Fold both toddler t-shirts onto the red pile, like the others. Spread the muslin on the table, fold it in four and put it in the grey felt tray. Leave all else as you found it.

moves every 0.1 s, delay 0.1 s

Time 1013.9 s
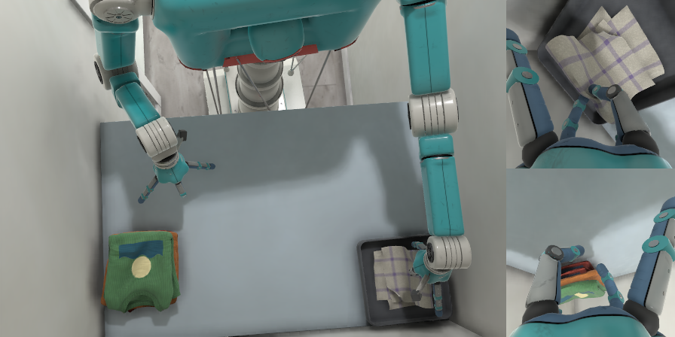C583 R451763270507591459547460421029t500479623i599500606m500522623r401500606e411751345 L606764216514594469402508481001t500505622i599500606m500491623r427500623e593711305

L502503501500501500500
L502503501
L502504501
L502504500499501500500
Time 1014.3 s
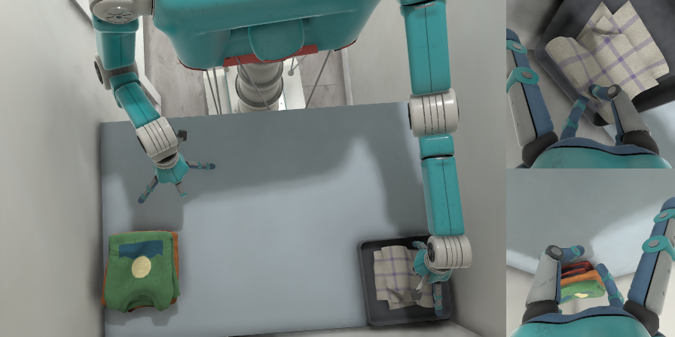C583 R451763270507591459547460421029t500479623i599500606m500522623r401500606e411751345 L607766216513594469402508482001t500505622i599500606m500491623r427500623e593711305

L501504500
L502504501
L502504501500501500500
L501504501
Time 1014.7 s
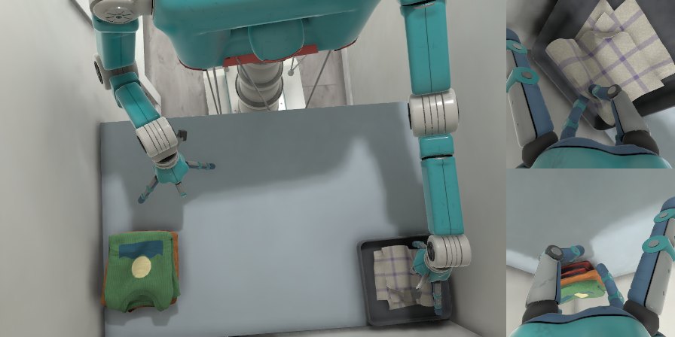C583 R451763270507591459547460421029t500479623i599500606m500522623r401500606e411751345 L608768216513594468402508483001t500505622i599500606m500491623r427500623e593711305

L501503501
L501502501
hold
hold
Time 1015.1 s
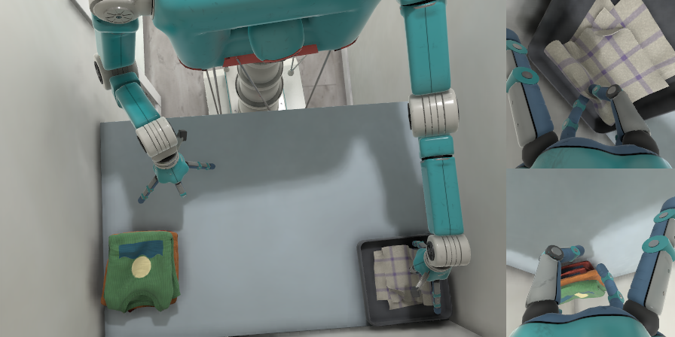C583 R451763270507591459547460421029t500479623i599500606m500522623r401500606e411751345 L608770216513594468402508484001t500505622i599500606m500491623r427500623e593711305

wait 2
L500499501500501499500
L501499501
L503499501
L504499501
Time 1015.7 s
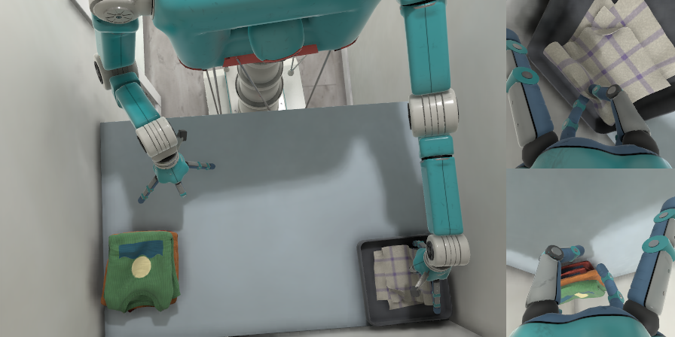C583 R451763270507591459547460421029t500479623i599500606m500522623r401500606e411751345 L608770217513594468402509485001t500505622i599500606m500491623r427500623e593711305

L505499501500501499500
L505499501
L504499500
L503499500
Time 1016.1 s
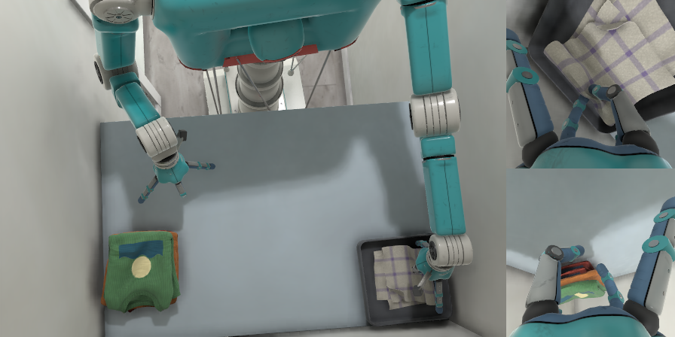C583 R451763270507591459547460421029t500479623i599500606m500522623r401500606e411751345 L610770217514594468401510486001t500505622i599500606m500491623r427500623e593710305

hold
hold
L500499501500501499500
hold
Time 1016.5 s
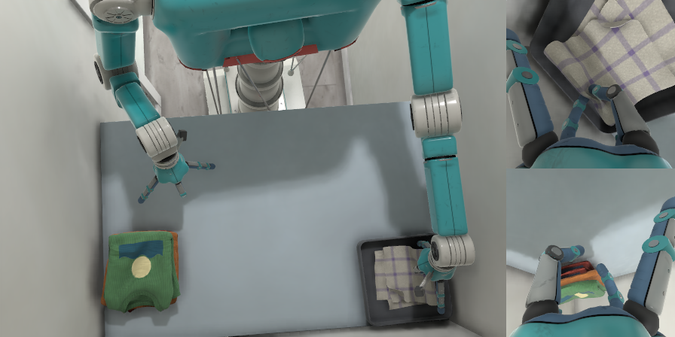C583 R451763270507591459547460421029t500479623i599500606m500522623r401500606e411751345 L611770216514594468402510486001t500505622i599500606m500491623r427500623e594710305

L500499501500500500500t500506501m500491500
hold
Lt500506501m500491500
Lm500490500
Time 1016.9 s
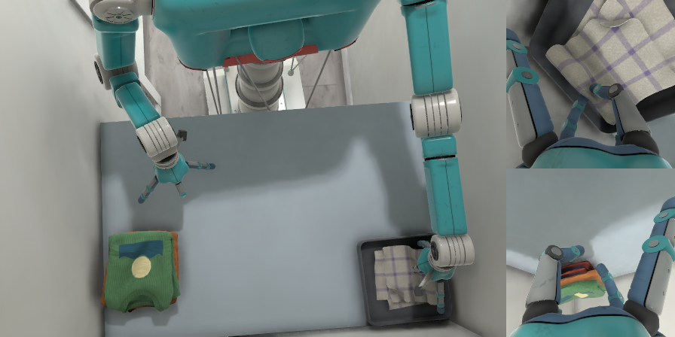C583 R451763270507591459547460421029t500479623i599500606m500522623r401500606e411751345 L611771216514594468401510486011t500510623i599500606m500486623r427500623e594710305

Lm500489500
Lm500488500
Lm500489501
hold
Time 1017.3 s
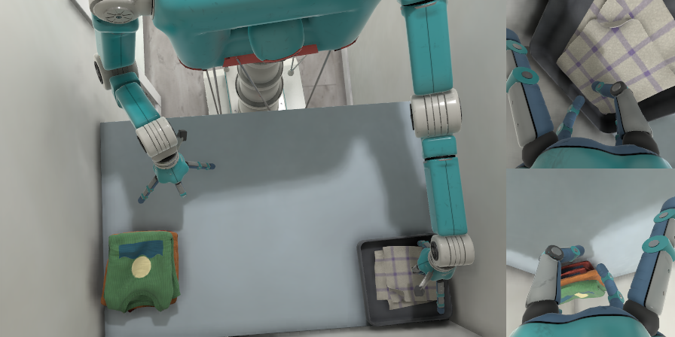C583 R451763270507591459547460421029t500479623i599500606m500522623r401500606e411751345 L611770216514594468401510486024t500512623i599500606m500474623r427500623e594710305

hold
hold
L499495501
L498490501499500500500
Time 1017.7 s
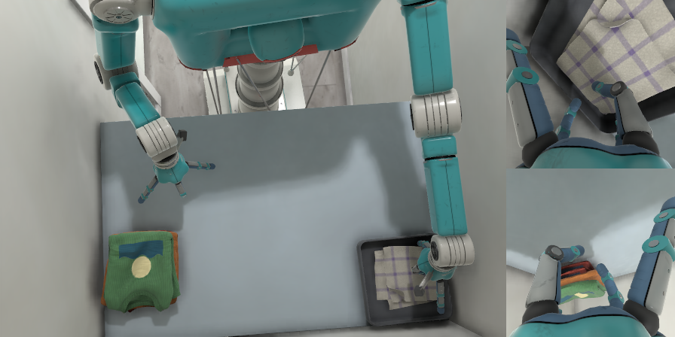C583 R451763270507591459547460421029t500479623i599500606m500522623r401500606e411751345 L611770216514594468401510486030t500512623i599500606m500469623r427500623e594710305

L498484500497500500500
L498480500496500500500e510511510
L497479500495500499500e510510509
L496479499494500499500
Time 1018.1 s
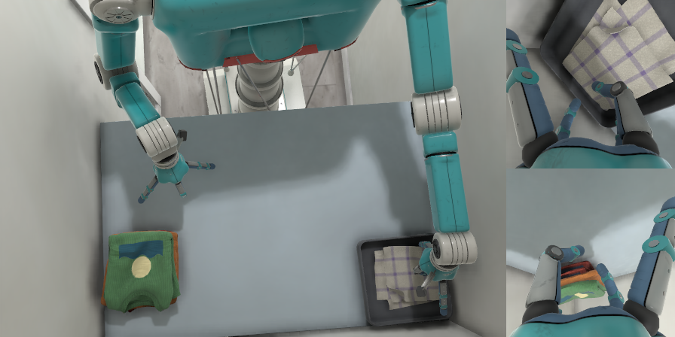C583 R451764271507591459547460421029t500479623i599500606m500522623r401500606e411751344 L610764216515592464402510486030t500512623i599500606m500469623r427500623e597714309

L495481498491500500500
L494484498489500500500
L494485496487501499500
L493485494486501499500
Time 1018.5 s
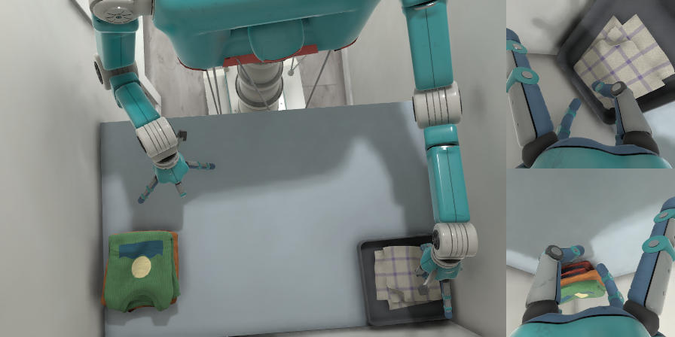C583 R451763270507591459547460421029t500479623i599500606m500522623r401500606e411751344 L609757215515587453402509485030t500512623i599500606m500469623r427500623e599719312

L493487494486501499500
L493490493486502499500
L493493493486502500500
L493496494486501500500
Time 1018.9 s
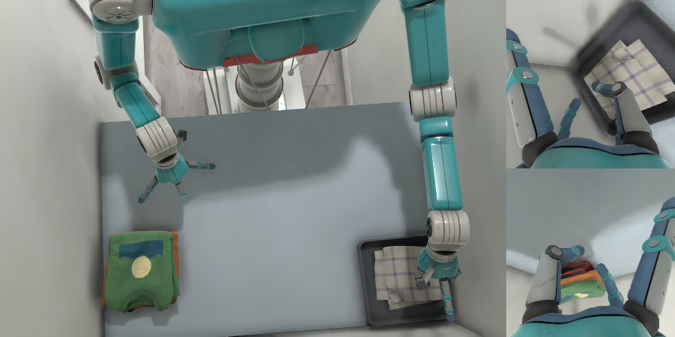C583 R451763270507591459547460421029t500479623i599500606m500522623r401500606e411751344 L606752212515575436401507485030t500512623i599500606m500469623r427500623e599725317

L494498495486501500500
L494500495486502499500
L494501496486502499500
L494503496486502500500
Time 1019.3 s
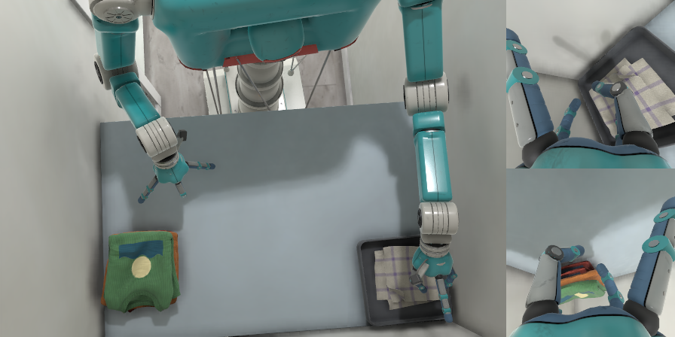C583 R451763271507591459547460421029t500479623i599500606m500522623r401500606e411751344 L603751209514558420401505486030t500512623i599500606m500469623r427500623e597732324

L495503496487502500500
L496503497489502500500
L497503498492501500500
L498503499494501500500
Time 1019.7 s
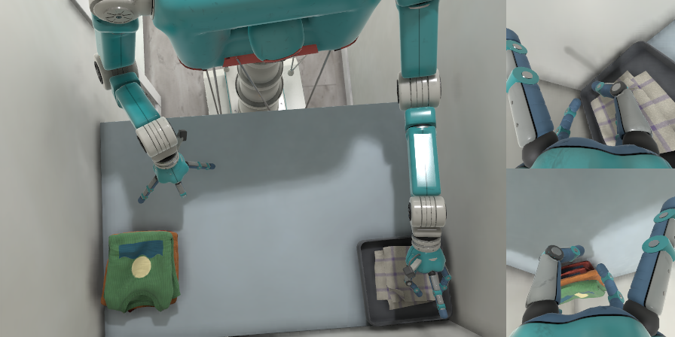C583 R451763270507591459547460421029t500479623i599500606m500522623r401500606e411751344 L601752207512543411401502488030t500512623i599500606m500469623r427500623e595735327

hold
hold
hold
L499499500
L500501499
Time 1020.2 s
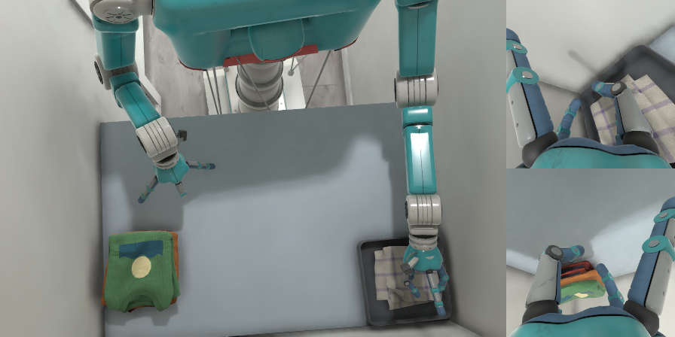C583 R451763270507591459547460421029t500479623i599500606m500522623r401500606e411751345 L601753206512540409401502488030t500512623i599500606m500469623r427500623e595736327

L500503499499500500500
L500503498
L499504498
L499503498
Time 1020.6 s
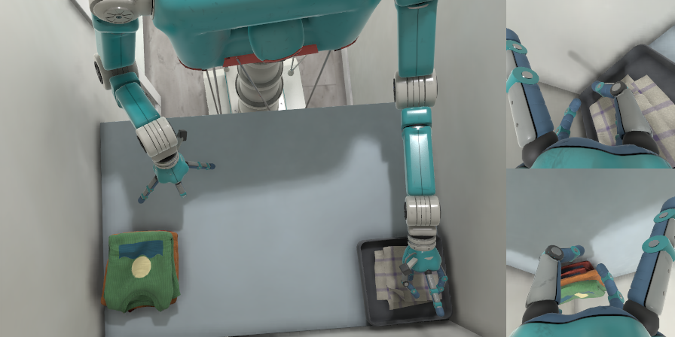C583 R451763271507591458547460421029t500479623i599500606m500522623r401500606e411751345 L601755205512539409401502488030t500512623i599500606m500469623r427500623e594736327

L498503498
L498503498
L498503497
L498502496
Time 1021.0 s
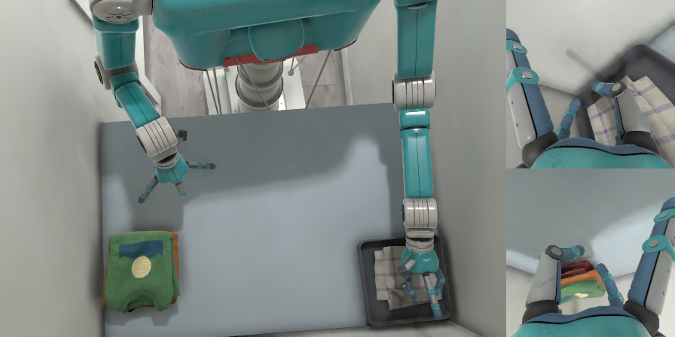C583 R451763270507591459547460421029t500479623i599500606m500522623r401500606e411751345 L600757204512539409401502488030t500512623i599500606m500469623r427500623e593735326

L498500496
L498500496499501500500
L497500497
L497500497
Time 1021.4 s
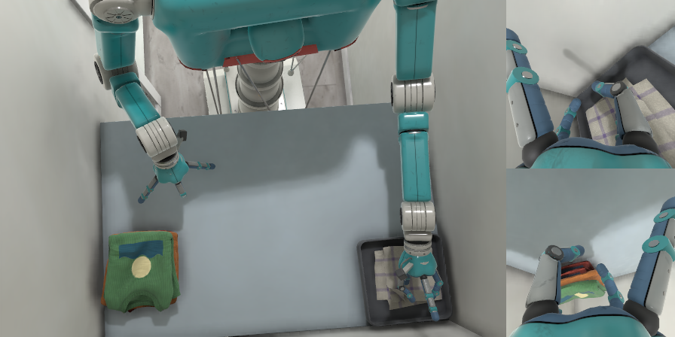C583 R451763270507591458547460421029t500479623i599500606m500522623r401500606e411751345 L599758202511538408401502489030t500512623i599500606m500469623r427500623e592734323

L496499496
L496499496
L496499496
L497499496
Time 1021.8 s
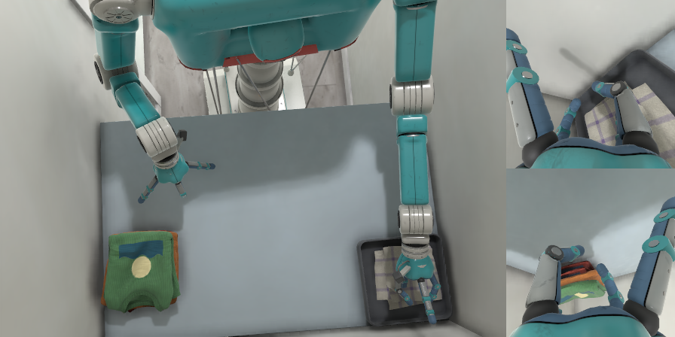C583 R451763270507591459547460421029t500479623i599500606m500522623r401500606e411751345 L597758200511538408401502489030t500512623i599500606m500469623r427500623e590732321

L497498496
L497498496
L497499497
L496499497
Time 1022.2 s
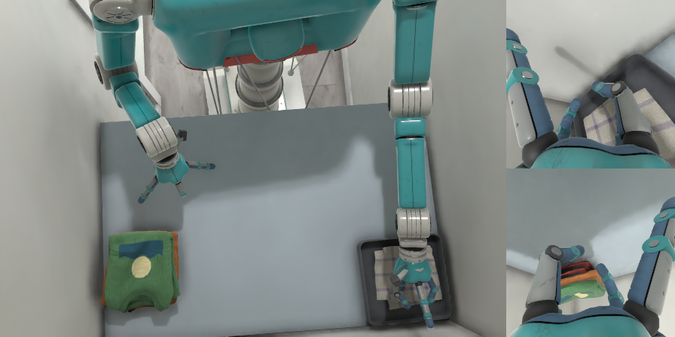C583 R451763270507591459547460421029t500479623i599500606m500522623r401500606e411751345 L596758198511538408401502489030t500512623i599500606m500469623r427500623e589731320

L496499496
L496499495
L496499496
L497498497
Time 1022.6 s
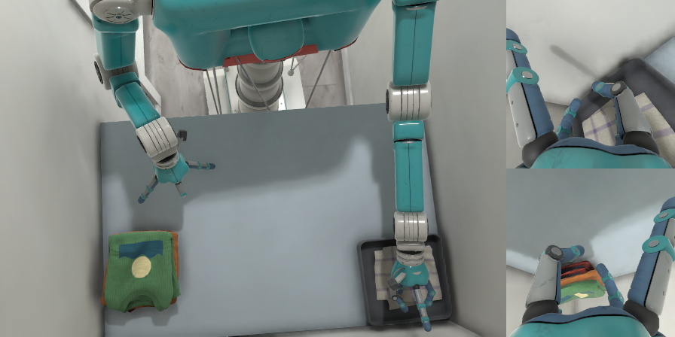C583 R451763270507591459547460421029t500479623i599500606m500522623r401500606e411751345 L594759196511538408401502489030t500512623i599500606m500469623r427500623e587729317

L497498496
L496498496
L496499497
L497499497
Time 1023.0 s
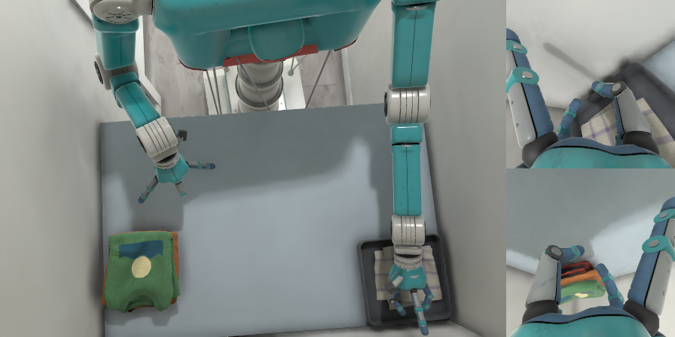C583 R451763270507591459547460421029t500479623i599500606m500522623r401500606e411751345 L593759194511538408401502489030t500512623i599500606m500469623r427500623e586727315

L498499498
L499498499
hold
hold
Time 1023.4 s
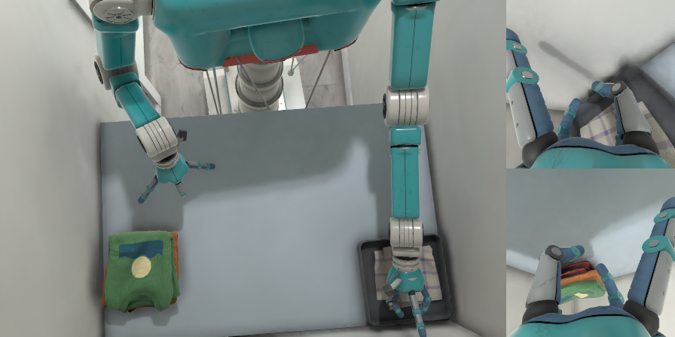C583 R451763270507591459547460421029t500479623i599500606m500522623r401500606e411751345 L592759193511538408401502489030t500512623i599500606m500469623r427500623e585726314

hold
L500499501
L500501501
L500502501
L500501501
L500501501
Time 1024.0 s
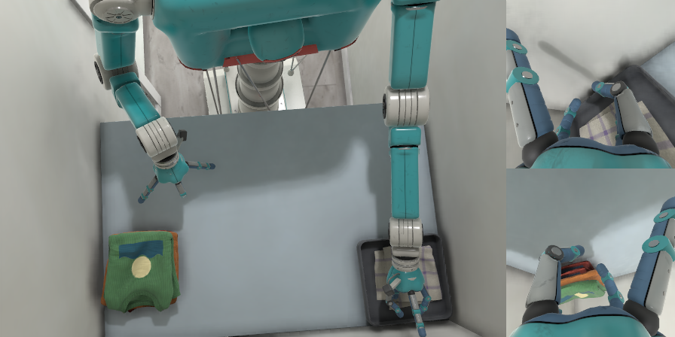C583 R451763270507591459547460421029t500479623i599500606m500522623r401500606e411751345 L592759193511538408401502489030t500512623i599500606m500469623r427500623e584726314

L500502502
L500502501501501500500
L500502501
L500501501500500500500
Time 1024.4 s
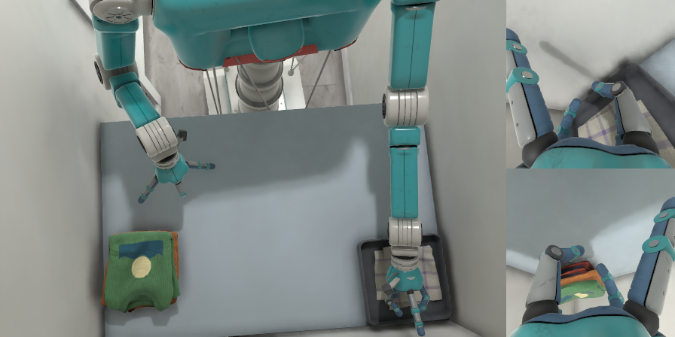C583 R451763270507591459547460421029t500479623i599500606m500522623r401500606e411751344 L592761194510539409401502490030t500512623i599500606m500469623r427500623e585726314

L499502502
L500502501
L501502501
L500501501
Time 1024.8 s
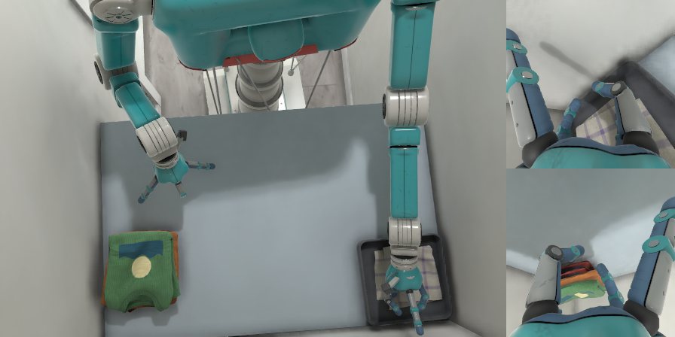C583 R451763271507591459547460421029t500479623i599500606m500522623r401500606e411751345 L592762194510539408401502490030t500512623i599500606m500469623r427500623e584726313

L500502502
hold
hold
L500500500
